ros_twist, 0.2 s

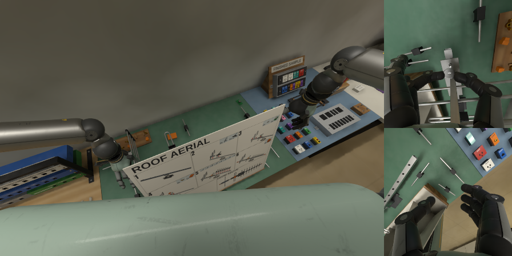R 469 -478 283, 0 0 -100, -35 -94 0, 52, tips 0 -35 144, 23 34 146, 0 34 146, -23 34 146. L 339 282 151, -3 0 -100, 100 9 -3, 16, tips 0 20 129, 23 -83 142, 0 -13 131, -23 -87 141. Base. Camera 124 -6 845, 52 -3 -85, -7 -100 0

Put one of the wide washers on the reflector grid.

right_twist: {linear: {x: -0.002, y: 0.002, z: 0.002}, angular: {x: 0.00, y: 0.00, z: 0.00}}
right_gripper: {position: 0.052}
right_thumb: {thumb_x: 0.000, thumb_y: 0.000, thumb_z: 0.000}
right_index: {index_x: 0.000, index_y: 0.000, index_z: 0.000}
right_middle: {middle_x: 0.000, middle_y: 0.000, middle_z: 0.000}
right_ring: {ring_x: 0.000, ring_y: 0.000, ring_z: 0.000}
left_twist: {linear: {x: -0.002, y: 0.000, z: -0.063}, angular: {x: 0.00, y: 0.00, z: 0.00}}
left_gripper: {position: 0.000}
left_thumb: {thumb_x: 0.000, thumb_y: 0.000, thumb_z: 0.000}
left_index: {index_x: 0.000, index_y: 0.000, index_z: 0.000}
left_middle: {middle_x: 0.000, middle_y: 0.000, middle_z: 0.000}
left_ring: {ring_x: 0.000, ring_y: 0.000, ring_z: 0.000}
cmd_vel: {linear: {x: 0.000, y: 0.000}, angular: {z: 0.00}}
